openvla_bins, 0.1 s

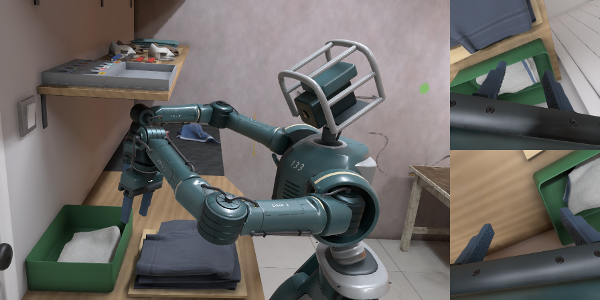R -305 84 1401, -22 93 28, -19 24 -95, 101. L -231 164 1091, -26 91 32, -53 14 -84, 55. Base. Camera 1516, 6 -95 -31

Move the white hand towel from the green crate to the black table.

129 127 132 131 116 124 244 132 129 128 129 119 125 129 128 128 128
